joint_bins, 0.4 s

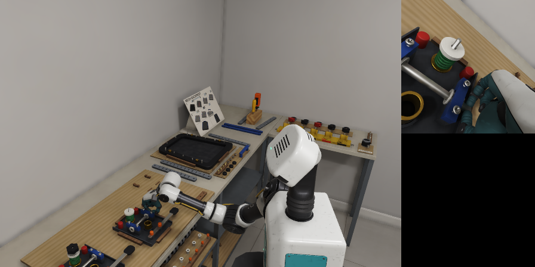R joints 27 31 87 19 -75 17, 557 -459 832, 0 0 -100, 94 -33 0, 1, tips 18 35 106, 19 56 108, 6 45 63, -10 42 56, -22 42 51. Torso joints 300. Base. Camera 183 653 1773, 12 -90 -42, -99 -14 2

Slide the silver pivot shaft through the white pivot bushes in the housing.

130 123 129 123 126 128 0 128 128 128 128 128 128 128 128 128 128 128 128 128 128 128 128 128 128 128
